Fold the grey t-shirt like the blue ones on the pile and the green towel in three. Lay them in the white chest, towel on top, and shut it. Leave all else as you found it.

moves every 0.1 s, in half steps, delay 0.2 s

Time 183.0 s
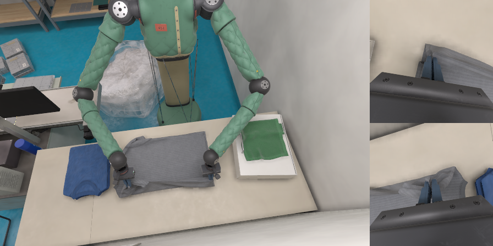C562 R407788298506589454401500487005e334733430 L531807310506593464401500486002e603721428

R497506545496494499500 L502500521490500499500
R497514545496494499500 L500502521492502500500
R497518543496496499500 L502504521492502500500
R499518544496496499500e488504519 L501506523490500499500e502508507
R497518543496494501500 L502508521490500499500
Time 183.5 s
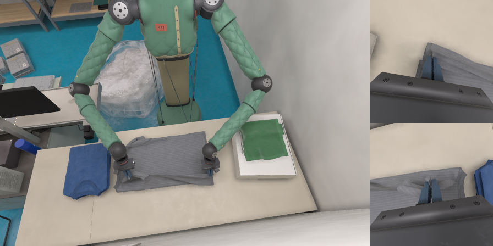C562 R406789310509587452402500481005e326734439 L531807315506590456401500486002e608722432

R498520541496494499500 L500506521492502500500
R498524541494496498500 L500510521492502500500
R497526539494496498500 L501510517490500499500
R498530535494494498500 L502512515488500498500
R499532531496494499500 L502514515488500498500
